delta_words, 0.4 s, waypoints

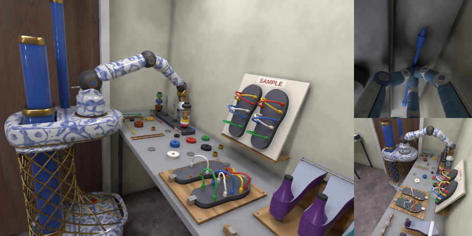R 93 433 1330, 17 98 -12, 97 -15 17, 0, tips 0 -4 145, 4 4 146, -5 4 146. Base. Camera 451, 3 29 96, 100 -9 0

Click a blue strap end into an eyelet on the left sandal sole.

R down 3 near 2 tipnear 1 cw 1 tipright 1 open 55t500533473i461477455m539477455 B500500500
